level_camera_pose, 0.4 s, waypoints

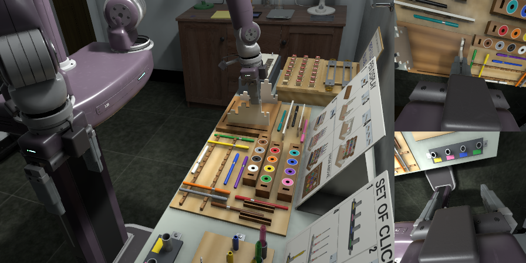R -234 365 401, 0 100 0, -35 0 -94, 94. L 152 523 934, 14 99 -5, -37 0 -93, 5. Base. Camera 1459, -4 56 83, 100 8 0
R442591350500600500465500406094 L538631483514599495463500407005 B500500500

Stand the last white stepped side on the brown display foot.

L538633482514599495463500407000
